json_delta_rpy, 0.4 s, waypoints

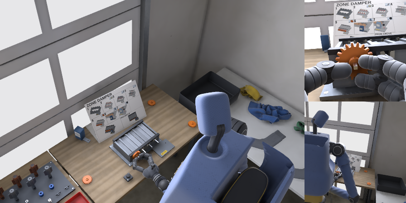R 550 -152 58, 99 -16 3, -15 -98 -13, 7, tips 0 -17 158, 15 14 160, -15 11 158. Base. Camera -164 689 1736, 42 -55 -72, -76 -64 5

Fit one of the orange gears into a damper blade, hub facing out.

{"arm": {"position": {"x": 1.9, "y": -0.6, "z": -0.2}, "rotation": {"roll": -0.3, "pitch": -0.2, "yaw": 0.1}, "grip": 0.00, "thumb": {"thumb_x": 0.0, "thumb_y": 3.2, "thumb_z": -2.3}, "index": {"index_x": 0.0, "index_y": -5.7, "index_z": -2.9}, "middle": {"middle_x": 0.0, "middle_y": -0.1, "middle_z": 0.1}}, "base": {"forward": 0.1, "left": 0.0, "turn_left": 0.0}}
